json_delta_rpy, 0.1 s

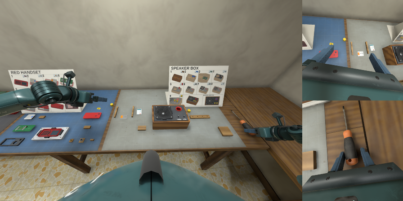R 440 -613 14, 57 5 -82, 8 -100 -1, 48. L 509 297 217, 68 -19 -71, -25 -97 3, 110. Base. Head 0 43. Camera 112 1 570, 73 0 -68, 0 -100 0

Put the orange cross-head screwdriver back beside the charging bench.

{"right": {"position": {"x": -1.6, "y": 0.1, "z": 11.0}, "grip": 0.44}}
